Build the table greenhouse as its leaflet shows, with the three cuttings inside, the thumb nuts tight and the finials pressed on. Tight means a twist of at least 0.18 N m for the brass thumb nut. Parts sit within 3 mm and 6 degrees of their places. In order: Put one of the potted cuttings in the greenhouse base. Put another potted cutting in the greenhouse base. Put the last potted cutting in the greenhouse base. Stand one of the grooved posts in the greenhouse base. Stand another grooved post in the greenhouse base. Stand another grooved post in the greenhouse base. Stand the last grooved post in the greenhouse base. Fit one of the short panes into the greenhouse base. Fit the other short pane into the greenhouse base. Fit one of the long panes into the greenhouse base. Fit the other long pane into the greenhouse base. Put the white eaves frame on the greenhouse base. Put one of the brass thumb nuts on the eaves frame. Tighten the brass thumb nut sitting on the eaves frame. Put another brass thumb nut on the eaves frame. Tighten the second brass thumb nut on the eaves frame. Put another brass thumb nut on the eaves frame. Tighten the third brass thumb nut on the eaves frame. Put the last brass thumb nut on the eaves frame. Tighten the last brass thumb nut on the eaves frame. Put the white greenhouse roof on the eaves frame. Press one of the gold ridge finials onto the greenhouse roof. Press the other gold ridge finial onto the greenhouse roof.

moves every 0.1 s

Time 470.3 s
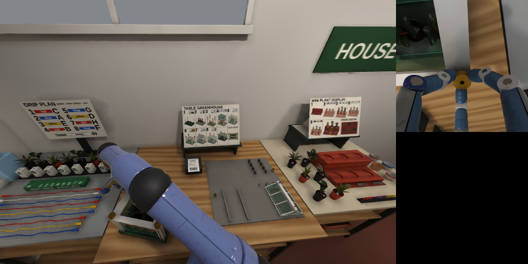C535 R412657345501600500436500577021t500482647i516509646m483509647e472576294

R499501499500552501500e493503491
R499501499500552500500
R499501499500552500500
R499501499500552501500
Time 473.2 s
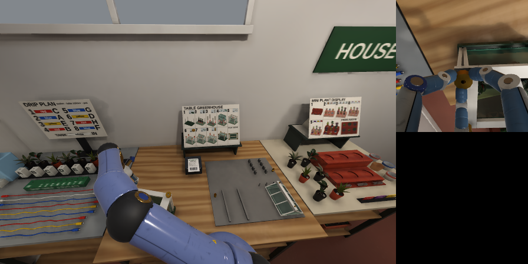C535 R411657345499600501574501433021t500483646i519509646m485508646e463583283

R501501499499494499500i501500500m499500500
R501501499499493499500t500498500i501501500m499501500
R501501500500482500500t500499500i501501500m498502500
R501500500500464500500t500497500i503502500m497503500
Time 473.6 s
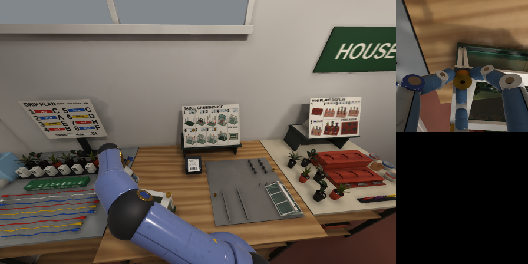C535 R412658345500600500583500445025t500480647i520510646m483508646e464582284

R500499500500451500500m497502500
R500499500500447500500t500498499
R500500500500448500500t500498500i500501500m498501500
R500499500500448500500i498500500m499501500
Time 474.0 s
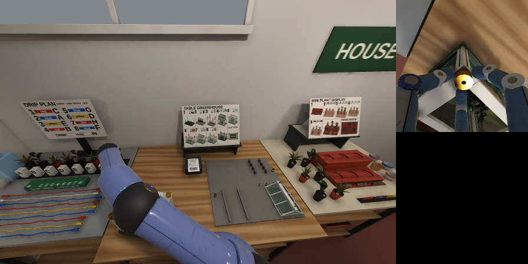C535 R411658345500600500596500527031t500477646i523512646m480511646e466580287

R500499501500448500500i498500500
R500500500499447500500m499501500e504498505
R500500500499447500500
R500500500500448500500
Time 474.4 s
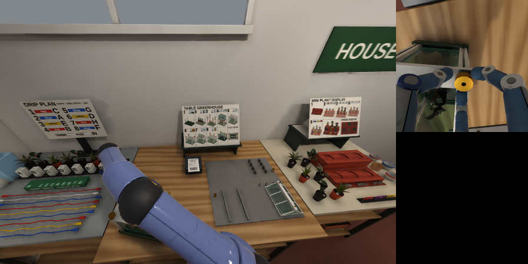C535 R411658345500600500549500587031t500477647i521512646m479511646e468578289

R501499501500448500500
R501499500500448500500
R500499500500448500500
R500499500500448500500
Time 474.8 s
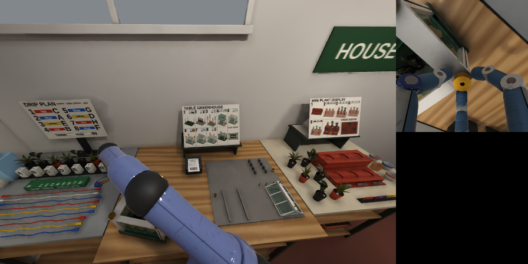C535 R412658345500600500483500598031t500477647i521512646m479512646e471576292

R500500500499448500500
R500500500499447500500
R500500500500447500500
R500499500500448500500
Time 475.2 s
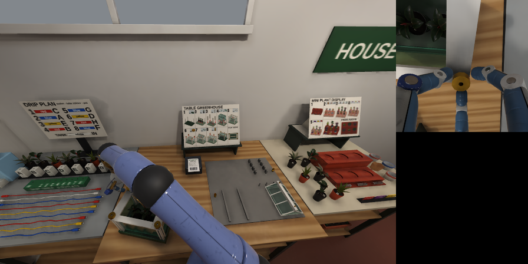C535 R411658345500600500413500549031t500477647i521512646m479512646e474575296

R501499500500448499500e503500505
R500500500500448500500
R500500500500448500500
R501499501500448500500
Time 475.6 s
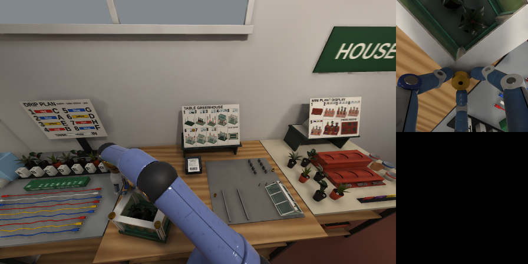C535 R412658345500600500404500473031t500477647i521512646m479512646e476575299

R500500500500448500500
R500500499500447500500
R500500500500447500500
R500499500500448500500
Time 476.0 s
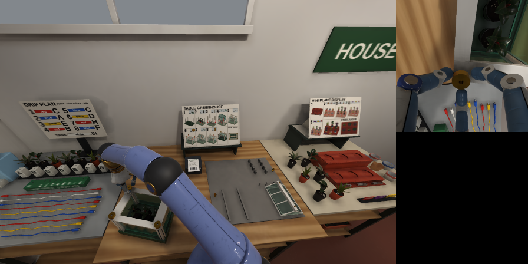C535 R411658345500600500452500412031t500477647i521512646m479512646e478575303

R500500500500448500500
R501500500501448500500
R501500501501448500500e504500505
R500499500500448500500
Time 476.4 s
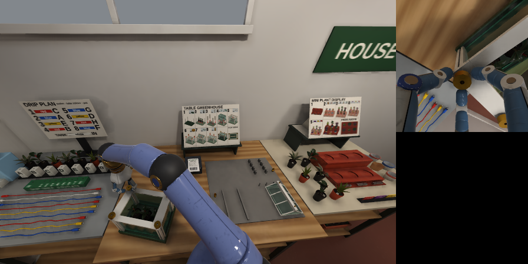C535 R412658345500600500528500404031t500477647i521512646m479512646e481575306

R500500500500448499500
R500500500500448500500
R500500500500461500500
R501500500500482500500
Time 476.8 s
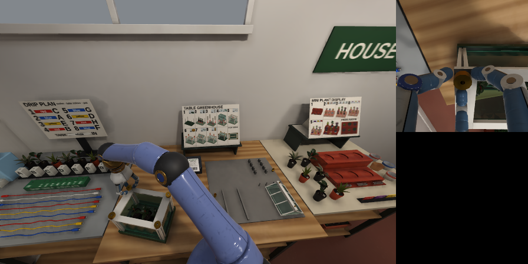C535 R411658345500600500578500437031t500477647i521512646m479512646e482576309

hold
R500499500
Rt500501500
R500500500500502500500t500505500i496498500m504498500
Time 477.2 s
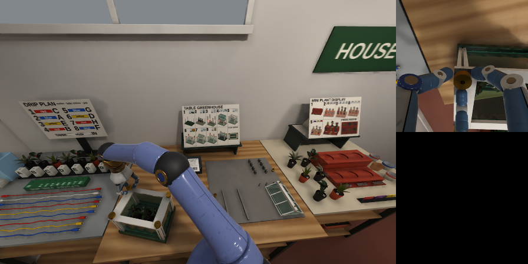C535 R412658345500600500580500440031t500477647i521511646m479512646e483576309

R500500500500504500500
R500500500500505500500t500505500i496498500
R500499500500505500500t500505500i496498500m504498500
R500499499500517500500t500501500i500501500m504498500
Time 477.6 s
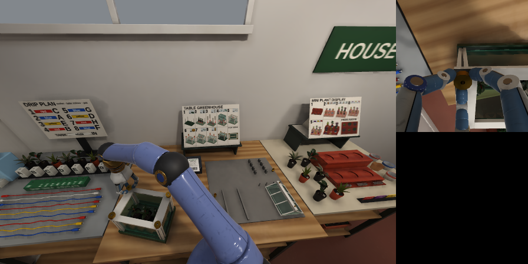C535 R412657345500600500574500433023t500482647i518510647m483510647e483576309

R500500499500537500500t500503498i497499498m502499499
R501500500500549500500t500506497i491496496m505497497
R501500500500552500500t500511495i486493493m508495495
R501500499500552500500t500511495i486492493m510495495
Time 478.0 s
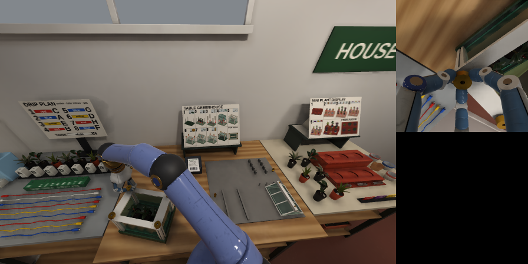C535 R412658345500600500512500401021t500482647i517510646m484508645e481575306

R500499499500552500500t500511495i488492494
R500499499500553500500e493498489
R500499499500553500500
R500499498500552500500
